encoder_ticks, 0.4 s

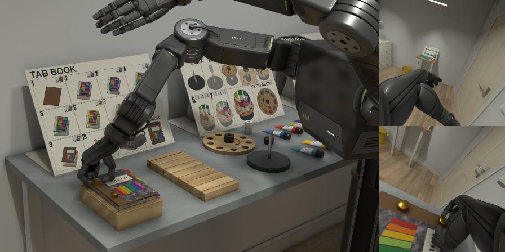R joints 101 25 -124 83 -115 44 -108, 642 -117 60, -1 -1 -100, 100 5 -1, 11, tips 14 22 90, 15 54 91, 6 37 60, -8 34 53, -18 33 48. L joints 135 25 -105 89 -110 69 -38, 627 47 490, 66 -54 -53, -63 -77 0, 81, tips 13 10 103, 18 -89 104, 3 -90 105, -11 -90 102, -24 -88 86. Torso joints 707. Base. Camera 791 1031 643, -29 -89 -35, -95 30 4
3196,2335,637,2987,745,2547,820,11,14,22,90,15,54,91,6,37,60,-8,34,53,-18,33,48,3581,2328,849,3062,792,2829,1613,81,13,10,103,18,-89,104,3,-90,105,-11,-90,102,-24,-88,86,707,0,0,2048

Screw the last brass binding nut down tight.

3178,2377,654,2947,939,2398,388,5,14,26,90,15,49,91,6,37,63,-8,34,55,-18,33,50,3581,2329,848,3062,792,2829,1613,81,13,10,103,18,-89,104,3,-90,105,-11,-90,102,-24,-88,86,707,0,0,2048
